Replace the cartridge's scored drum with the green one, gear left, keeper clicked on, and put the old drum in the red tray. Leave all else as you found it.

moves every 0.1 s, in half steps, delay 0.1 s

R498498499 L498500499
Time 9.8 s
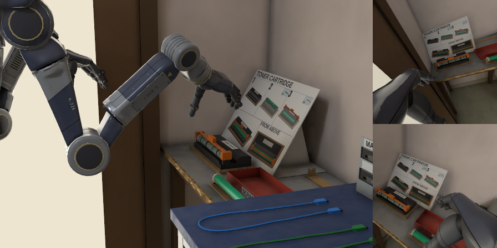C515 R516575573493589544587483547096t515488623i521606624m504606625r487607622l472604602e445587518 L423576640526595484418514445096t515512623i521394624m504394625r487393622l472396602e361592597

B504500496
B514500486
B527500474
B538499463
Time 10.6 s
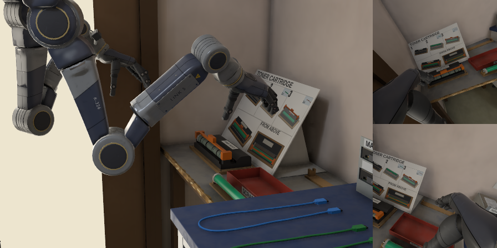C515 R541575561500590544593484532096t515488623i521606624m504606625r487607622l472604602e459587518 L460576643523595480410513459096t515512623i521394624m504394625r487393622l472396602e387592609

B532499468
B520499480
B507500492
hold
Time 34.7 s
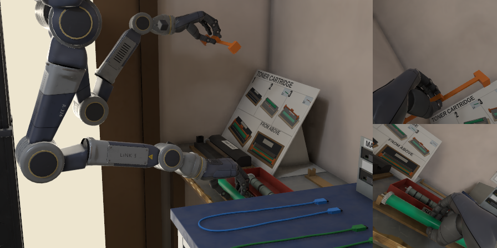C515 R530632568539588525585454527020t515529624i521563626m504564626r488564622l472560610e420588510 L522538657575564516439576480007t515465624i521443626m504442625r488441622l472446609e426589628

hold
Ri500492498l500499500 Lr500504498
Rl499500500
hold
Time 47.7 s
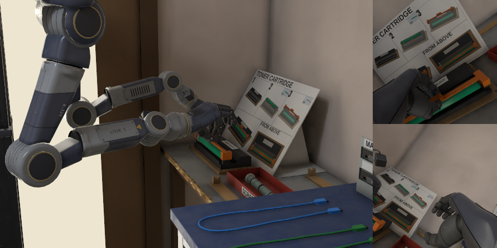C515 R522594585557564551555424534045t515517625i521577625m504577625r487577622l472579609e421586498 L521619654513599497406512469007t515464624i520443626m504442625r487442622l472446609e418591623

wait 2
L498496500t501486495i500510496m500502499
L498498500t500495499i500503499m500501500r500501500
Lt500501500i500499500m500499500r500499500l500499500
hold
L496492499501500494500t500501500i500498500m500498500r500498500l500497500
L496484499504500489500t500499500i500501500m500499500r500499500l500499500
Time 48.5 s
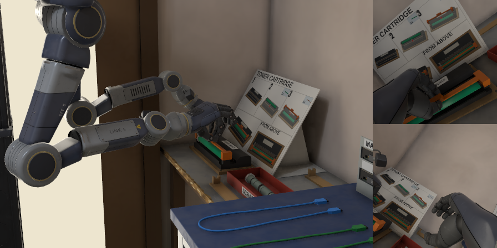C515 R522594585557564551555424534045t515517625i521577625m504577625r487577622l472579609e421586498 L521619654514599497406512469010t515467624i521441626m504441626r487441622l472446609e418591623

L494474497506500481500t500504500i500495500m500495500r500494500l500494500
L491466496507500473500m500496500r500495500l500493500
L487462496508502469500t500512500i500487500m500489500r501490499l501487500
L483462495510502469500t501502500i500497500m500498500r501498499l500492500
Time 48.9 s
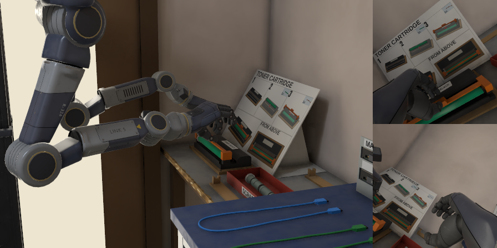C515 R522594585557564551555424534045t515517625i521577625m504577625r487577622l472579609e421586498 L521615654525597500408524469015t514468624i521439626m504438625r487437622l472442609e412592620

L470458495510500469500t501508500i500492499m500492500r500492499l500489500
L457452492510500469500t500501500i500499499m500499500r500498500l500495500
L442448485510500469500t500510500i500490500m500490500r500490500l500489500
L430448481510500469500t500502500i500498500m500498500r500498500l500497500
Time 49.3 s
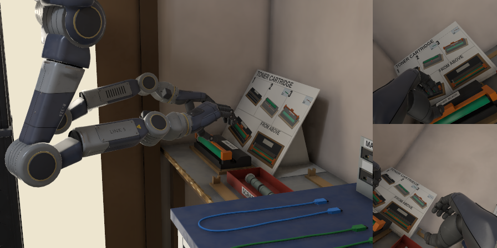C515 R522594585557564551555424534045t515517625i521577625m504577625r487577622l472579609e421586498 L517605653547588507416547472030t515476624i521431626m504431626r487430621l472429609e400591612

L430454483509500471500t500509500i500491500m500491500r500491500l501492500
L438460485509500475500t500502500i500498500m500498500r500498500l500498500
L455472490505500483500t500510500i500490500m500491500r500491500l501493500
L472484495502502488500
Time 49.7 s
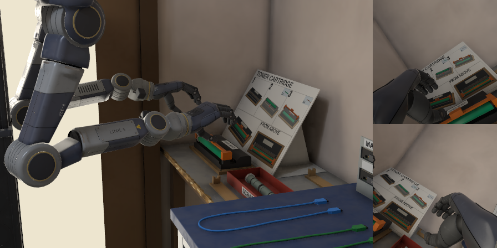C515 R522594585557564551555424534045t515517625i521577625m504577625r487577622l472579609e421586498 L501593650567573514431568477046t515484625i521422626m504422626r487422622l473420609e381585603

L488494498r500494500
L496498499500500500500l500496500
hold
hold
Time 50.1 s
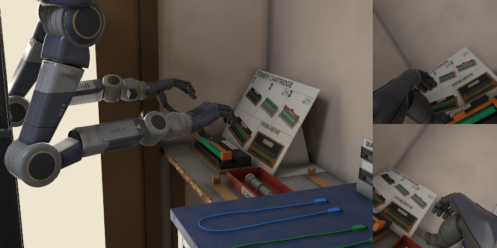C515 R522594585557564551555424534045t515517625i521577625m504577625r487577622l472579609e421586498 L498591649571569514434572478060t515491625i521416626m504416626r487415622l473415609e375583604

hold
hold
hold
hold
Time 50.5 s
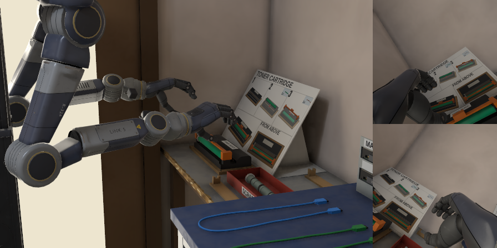C515 R522594585557564551555424534045t515517625i521577625m504577625r487577622l472579609e421586498 L498591649570570514434572478060t515491625i521416626m504416626r487415622l473413609e376583604

hold
hold
hold
hold
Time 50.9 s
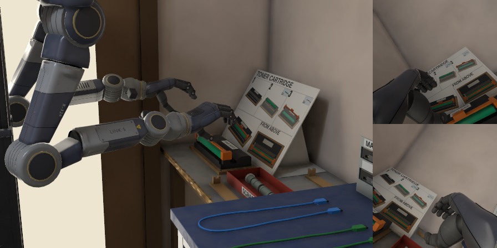C515 R522594585557564551555424534045t515517625i521577625m504577625r487577622l472579609e421586498 L498591649570570514434571478060t515491625i521416626m504416626r487415622l473413609e376583604

done
